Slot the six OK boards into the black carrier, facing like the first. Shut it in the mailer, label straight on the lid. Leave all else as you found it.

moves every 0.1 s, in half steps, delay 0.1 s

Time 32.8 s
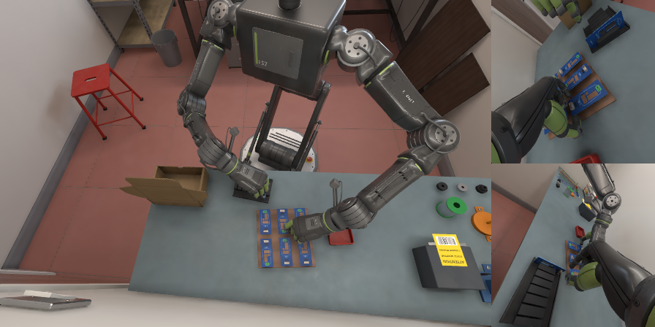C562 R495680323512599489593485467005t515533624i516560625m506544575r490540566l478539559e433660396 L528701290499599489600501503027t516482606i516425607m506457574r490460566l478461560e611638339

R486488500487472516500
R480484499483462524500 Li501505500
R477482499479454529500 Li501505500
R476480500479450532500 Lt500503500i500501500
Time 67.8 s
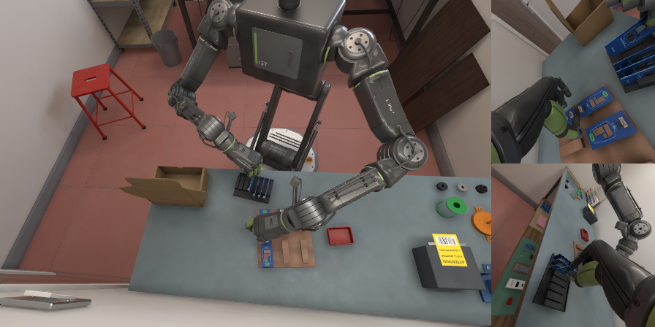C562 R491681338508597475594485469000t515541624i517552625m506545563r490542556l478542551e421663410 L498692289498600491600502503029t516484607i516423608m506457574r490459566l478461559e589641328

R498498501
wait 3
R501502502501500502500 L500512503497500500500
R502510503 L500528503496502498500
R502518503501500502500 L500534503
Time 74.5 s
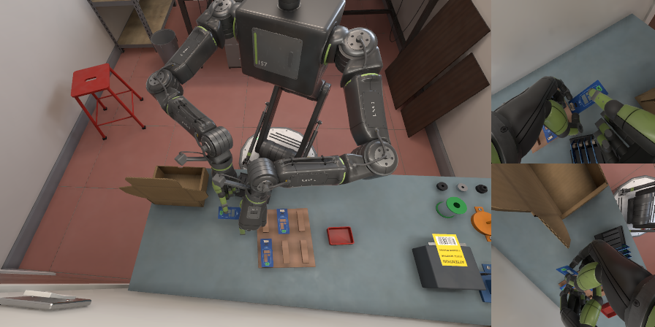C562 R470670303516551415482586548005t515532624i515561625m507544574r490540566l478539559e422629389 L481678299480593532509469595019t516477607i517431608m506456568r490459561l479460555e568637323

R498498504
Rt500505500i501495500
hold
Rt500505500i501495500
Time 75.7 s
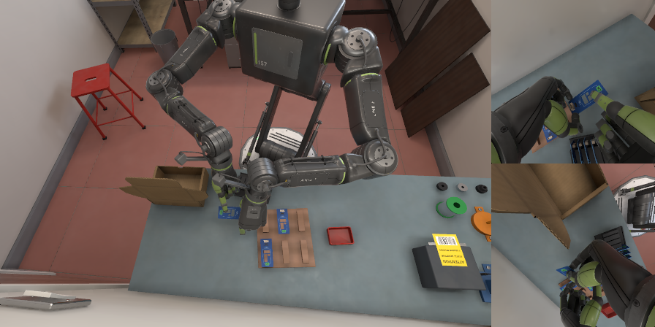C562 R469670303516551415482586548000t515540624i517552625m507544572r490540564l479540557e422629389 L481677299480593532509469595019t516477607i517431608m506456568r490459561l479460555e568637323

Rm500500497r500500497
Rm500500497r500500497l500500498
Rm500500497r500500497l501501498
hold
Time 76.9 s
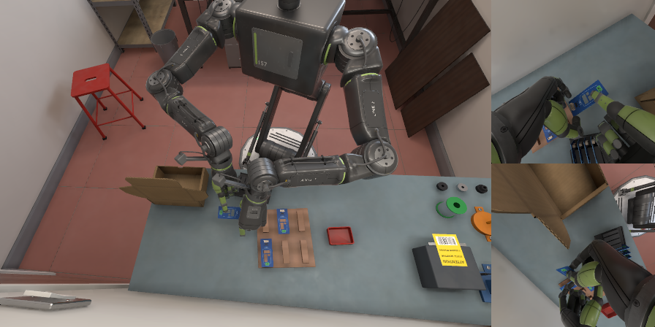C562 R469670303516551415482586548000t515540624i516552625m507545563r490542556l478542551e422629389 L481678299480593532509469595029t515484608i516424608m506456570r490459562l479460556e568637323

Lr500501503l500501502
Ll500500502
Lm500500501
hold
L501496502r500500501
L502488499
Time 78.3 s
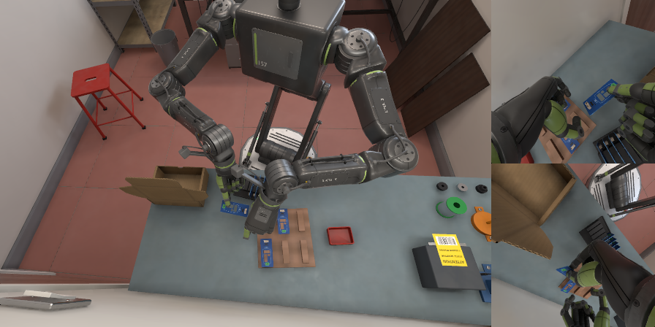C562 R472670309504558419512581558000t515541624i516552625m507545563r490543556l478542551e423632389 L491675295491597524541482589029t516484607i516422607m506456574r490460566l478461559e580634324

R518500533520550466500 L538516495478558500500
R518500536521550463500 L539516497477558499500
R517500535521550463500 L541516496477560499500
R516500533520550466500 L539516497477560499500
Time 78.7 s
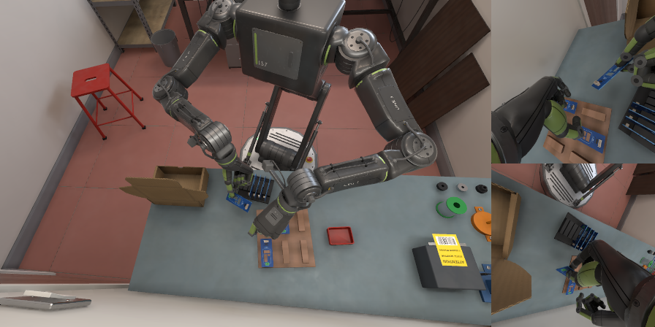C562 R476672316492571430554562557000t515541624i516552625m507545563r490543556l478542551e423637390 L500679293499600510577494564029t516484607i516422607m506456574r490460566l478461559e592635327

R516502533520550466500 L541518496477558499500
R516502533521550463500e489526520 L541520496477558499500
R516500533522550465500 L538522495480554499500
R514500534520550466500 L528530498484540499500
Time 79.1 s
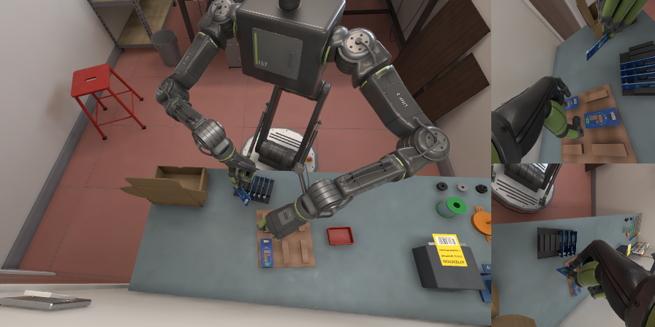C562 R480673324489584446586536538000t515541624i516552625m507545563r490543556l478542551e422643394 L509683291500600493597501525029t516484607i516422607m506456574r490460566l478461559e601635331

R513502532519550465500 L517536500490524500500
R513502532519550465500 L507528503494514499500
R514502534520550466500 L501516502e496500498
R511504534520548466500
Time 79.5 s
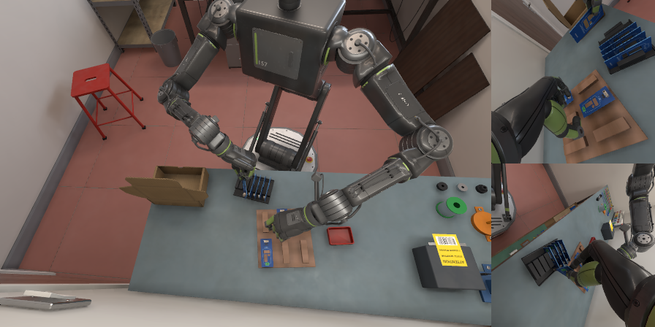C562 R484673331495593464600507504000t515541624i516552625m507545563r490543556l478542551e419651401 L513690290498599485600502503029t516484607i516422607m506456574r490460566l478461559e603637333

R509508530519546467500
R507520524514534478500
R505528514508518487500
R503528508503508493500
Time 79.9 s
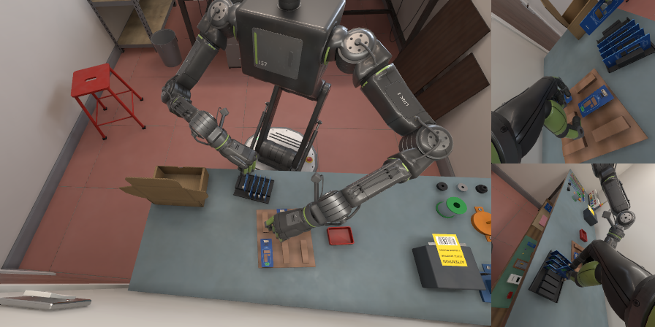C562 R486676338507597476595487472000t515541624i516552625m507545563r490543556l478542551e417659409 L513691290498599485600502502029t516484607i516422607m506456574r490460566l478461559e603636333

R500520503
R500510503
hold
hold
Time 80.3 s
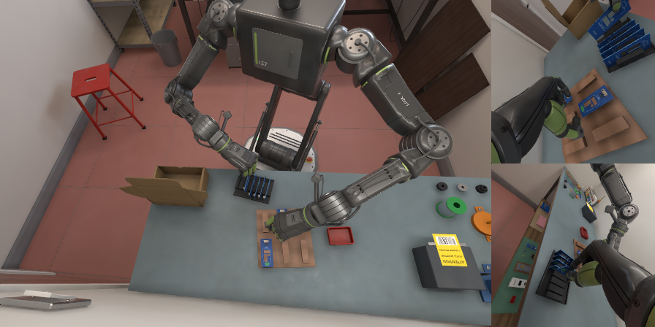C562 R487681338509597477593484468000t515541624i516552625m507545563r490543556l478542551e418662412 L513691290498599485600502502029t516484607i516422607m506456574r490460566l478461559e603636333

hold
hold
R500504503503502500500 L498514501
R500510503 L498530501
R500518503503500500500 L500536503
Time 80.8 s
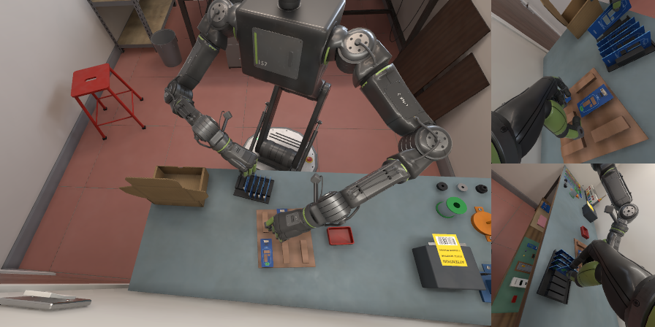C562 R487682338508597479593485467000t515541624i516552625m507545563r490543556l478542551e418662412 L513694290498599485600502502029t516484607i516422607m506456574r490460566l478461559e603637333

R501522504 L500532503
R501522504 L500522503
R500518503i501491497 L500512503
R498514501 L498504501
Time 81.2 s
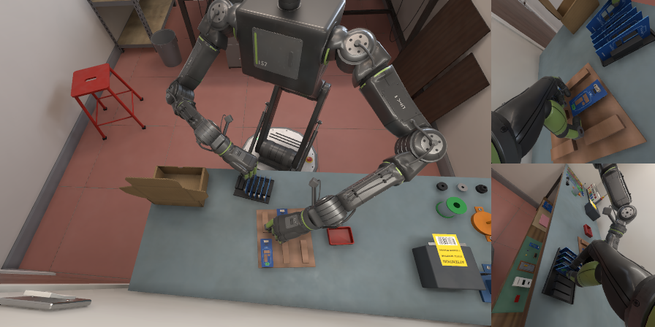C562 R487687339508598480593485467000t515541624i516552625m507545563r490543556l478542551e419664413 L513700290498599485600502502029t516484607i516422607m506456574r490460566l478461559e602640333

R500512503
R500512503 L500498503
R498512501497500500500
R498512501494500502500
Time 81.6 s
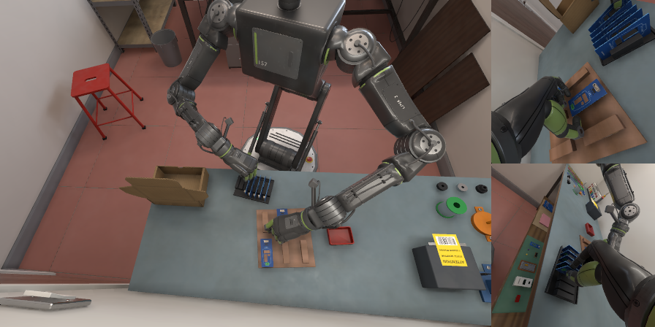C562 R487690338508597479593485467000t515541624i516553626m507545563r490543556l478542551e419665414 L513701289498599485600502502029t516484607i516422607m506456574r490460566l478461559e601640333

R500510503490502502500
R499510506488502504500
R500512507486500505500
R499512506
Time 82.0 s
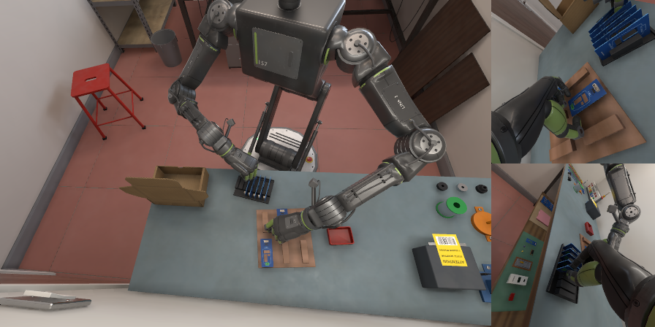C562 R487692338506596471593484468000t515542624i516553626m507545563r490543556l478542551e419667417 L513701290498599485600502502029t516484607i516422607m506456574r490460566l478461559e601640333

R498510504497500502500
hold
hold
hold
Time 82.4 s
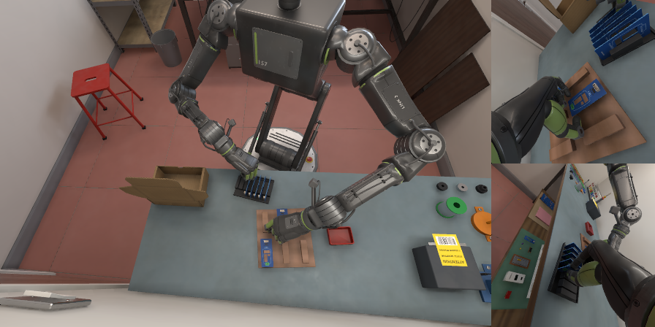C562 R487693338505595468594484468000t514542624i516553626m507545563r490543556l478542551e419668419 L513701290498599485600502502029t516484607i516422607m506456574r490460566l478461559e601640333

Rt504508497i502489496
hold
hold
Rt502504499i501495498 Lt501489500i501511501
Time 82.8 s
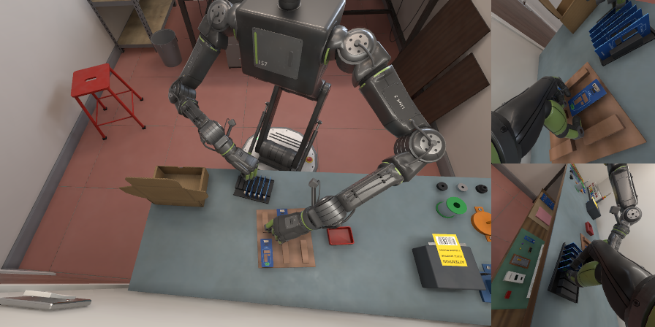C562 R487693338505595468594484468000t515542624i516553626m507545563r490543556l478542551e419668419 L513701290498599485600502502029t516484607i516422607m506456574r490460566l478461559e601640333

R498502504t499500500i500501500 Lt500498500i500502500
R495502503t500498500i500502500 Lt500498500i500503500
R493502505t500495500i499503500 Lt499503499i500501499
Rt501490501i499507499m500500502r500499502l500499501 Lt500499499i501506499m500500499r500499499l501500499
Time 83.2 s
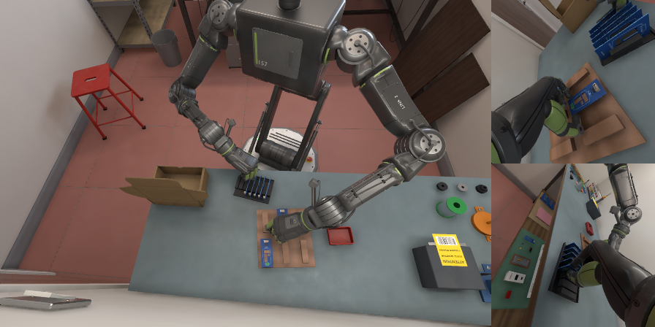C562 R487693339505595468594484468000t514542623i516556626m507545563r490543556l478542551e419668419 L513701290498599485600502502023t517480607i516427608m506456574r490460566l478461559e601640333

R495500503t501488501m500497504r500497503l501498505 Lt500498500i500504500m501500500r500499500l501500500
R497488502t501487502i499507499m500500505r500498506l500499503 Lt501497500i501504500m500500501
R500476500500502497500t501491502i499506500m500498505r500499504l500498505 Lt500501500i500501500
R499460491505510494500t501497501m499500507l500499504 Lt500498499i500503499m500500498r500500499l500500499
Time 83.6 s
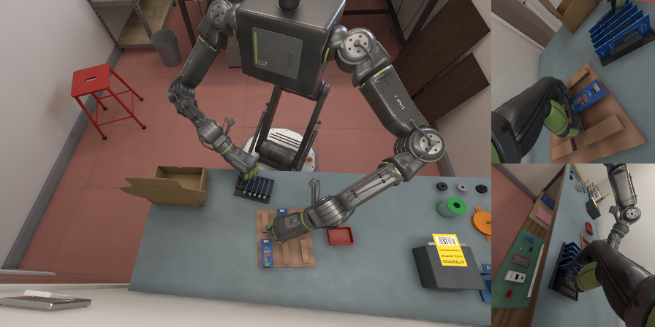C562 R486692339505595469593484468007t515531624i515562625m507544567r490540560l478540555e418667419 L513701290498599485600502502020t517479607i517431608m506456574r490459566l479461559e601640333

R497450482513520491500t500503500i500499501r500500502l501499504 L500494503m500500497r500500497l500500497
R494448470524534486500i500497501 L500486503t500496499i500504499m500500497
R493452461531546481500m500501502r500500502 L500476503i501505499m500500497r499500497l500500498
R492454457531550478500r500500502l500500501 L500454503m500500497l500499498
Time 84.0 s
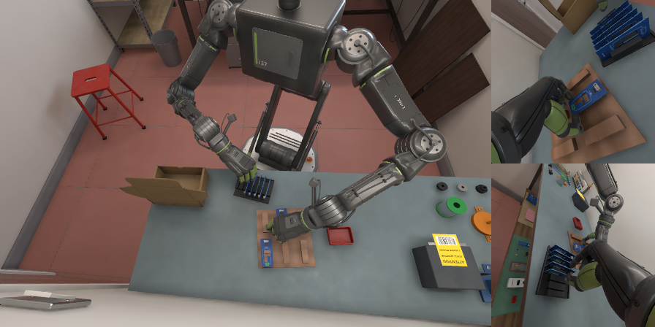C562 R485682334509598480583482448006t515532624i515562626m506543573r490540563l479539559e419664414 L513699290498599485600502502018t517477606i517432607m506456571r491459563l479461557e602640333

R490454458531550478500t500501500 L500430503497500500500t500497500i500504499m500500497r500499498
R490454458533550477500r500500502 L498410504494498502500t500496499i500503499m500500498r500499498
R491454460533550477500 L495404506489496505500t501500501i500498501m500500505r500500504l500501504
R494470475522534487500 L495436506487494506500t501499501i499496502r500500502l500500503
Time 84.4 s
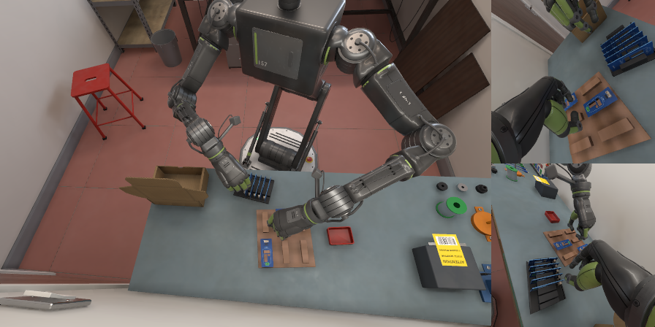C562 R484672325522598500555487417005t515533625i515561626m506544574r491540565l479539560e423660405 L513683290497598482600504503011t517473605i518438606m506456568r490459561l479460555e604635333

R497486492 L496474505m500500502r500500502l500500502
R498498501500502500500 Lm500500502r500500502l500500501
hold
hold
